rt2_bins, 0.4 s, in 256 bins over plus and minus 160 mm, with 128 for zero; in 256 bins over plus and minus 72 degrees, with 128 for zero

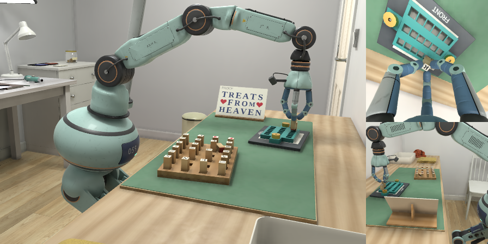R 630 13 88, -1 -3 -100, 5 100 -3, 18, tips 0 -18 146, 14 8 146, -14 8 146. Base. Camera 652 -1195 345, -31 92 -24, 94 33 3

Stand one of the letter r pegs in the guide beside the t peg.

0 128 128 115 128 128 128 229 128 129 127 128 128 128 128 128 128 128 128 128
